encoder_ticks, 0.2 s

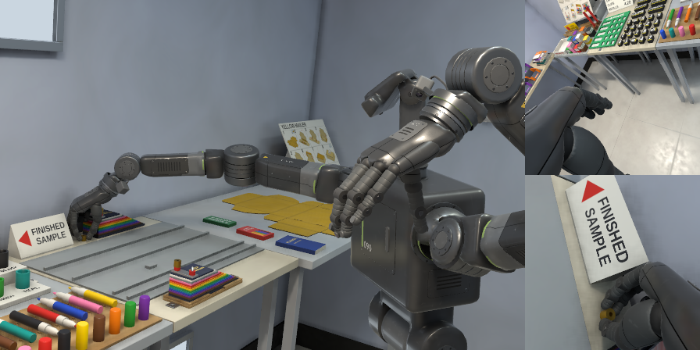R joints 100 49 -106 37 104 -46 -13, 669 -553 16, 0 -10 -99, 100 -5 0, 9, tips 15 35 124, 24 59 125, 6 60 125, -10 41 65, -21 39 59. L joints 20 112 23 87 110 -89 6, 382 494 354, 0 0 -100, -100 0 0, 96, tips 15 12 123, 21 -106 124, 4 -106 125, -13 -107 122, -28 -104 102. Torso joints 212. Base. Camera 788 1195 556, -32 -93 -19, -95 31 10
3187,2607,839,2475,3234,1529,1903,9,15,35,124,24,59,125,6,60,125,-10,41,65,-21,39,59,2273,3326,2314,3043,3304,1041,2120,96,15,12,123,21,-106,124,4,-106,125,-13,-107,122,-28,-104,102,212,0,0,2048

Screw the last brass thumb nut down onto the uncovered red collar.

3187,2606,840,2473,3234,1528,1902,0,16,45,121,23,54,123,6,55,123,-10,41,63,-20,39,56,2273,3326,2314,3043,3304,1041,2120,96,15,12,123,21,-106,124,4,-106,125,-13,-107,122,-28,-104,102,212,0,0,2048
